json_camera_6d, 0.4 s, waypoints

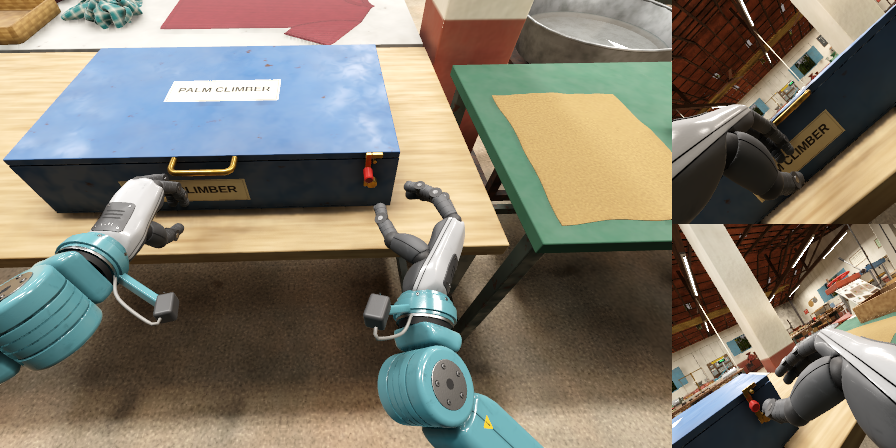R 82 -30 436, -44 -62 65, 85 -53 7, 32, tips 15 23 124, 21 71 125, 5 71 126. L -233 -14 483, 2 5 100, -2 100 -5, 24, tips 15 -27 124, 22 -66 125, 4 -66 125. Base. Head 0 52. Camera 446, 0 -61 -79
{"right": {"position": [0.082, -0.030, 0.436], "rotation": [-0.304, -0.579, -0.757, 0.845, -0.530, 0.066], "gripper": 0.032, "thumb": [0.015, 0.023, 0.124], "index": [0.021, 0.071, 0.125], "middle": [0.005, 0.071, 0.126]}, "left": {"position": [-0.233, -0.014, 0.483], "rotation": [0.999, 0.022, -0.025, -0.023, 0.998, -0.052], "gripper": 0.024, "thumb": [0.015, -0.027, 0.124], "index": [0.022, -0.066, 0.125], "middle": [0.004, -0.066, 0.125]}, "base": [0.000, 0.000, 0.000], "head": [0.000, 0.909]}

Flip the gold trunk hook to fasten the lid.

{"right": {"position": [0.083, -0.080, 0.369], "rotation": [-0.307, -0.578, -0.756, 0.845, -0.532, 0.063], "gripper": 0.032, "thumb": [0.015, 0.023, 0.124], "index": [0.021, 0.070, 0.125], "middle": [0.004, 0.071, 0.125]}, "left": {"position": [-0.233, -0.065, 0.416], "rotation": [0.999, 0.021, -0.025, -0.023, 0.998, -0.052], "gripper": 0.024, "thumb": [0.015, -0.027, 0.124], "index": [0.022, -0.066, 0.125], "middle": [0.004, -0.066, 0.125]}, "base": [0.000, 0.000, 0.000], "head": [0.000, 0.909]}
